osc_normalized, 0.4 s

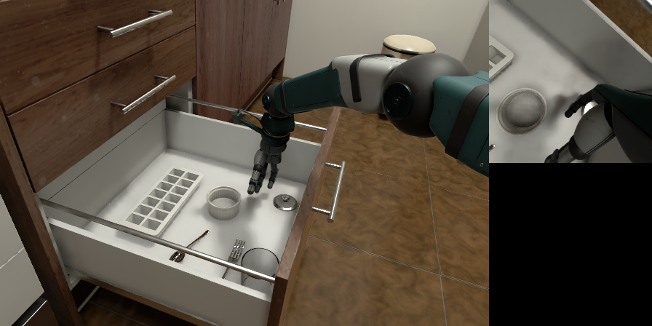R 624 -353 79, -3 58 -82, 10 -81 -58, 90, tips 15 -4 124, 21 74 125, 4 129 109. Camera 337 252 625, 39 -72 -58, -86 -51 6

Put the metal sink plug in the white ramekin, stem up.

[0.005, -0.049, -0.010, -0.123, -0.109, 0.383, -0.52, 0.003, 0.065, 0.010, 0.000, -0.039, -0.009, -0.001, -0.066, 0.051]
